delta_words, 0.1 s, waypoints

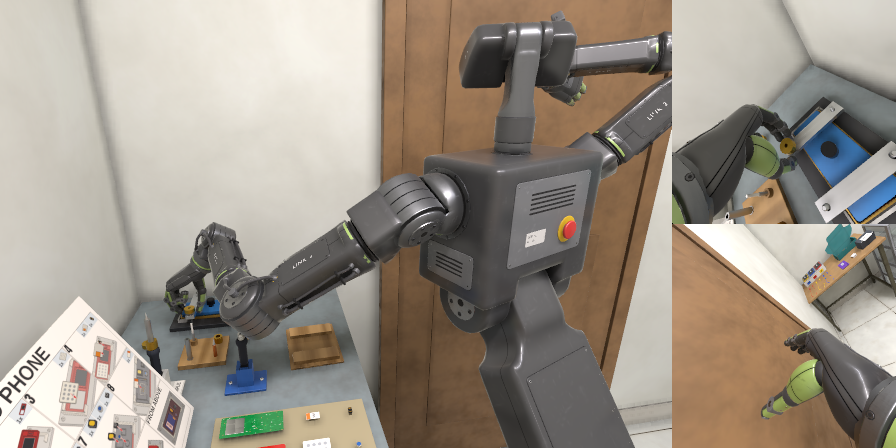R 548 -8 1073, 7 14 99, 97 20 -10, 96, tips 15 -12 123, 21 106 124, 4 106 125, -13 107 122, -28 104 102. L -390 517 901, 0 100 0, 100 0 -5, 31, tips 15 -24 125, 24 -70 126, 6 -70 125, -10 -40 64, -22 -40 58. Base. Camera 578, -1 32 95, 100 2 0

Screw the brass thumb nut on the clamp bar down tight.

R right 0 L away 2 ccw 37 close 9t500492498i499504499m500502499r500500500l500500500 B499500500
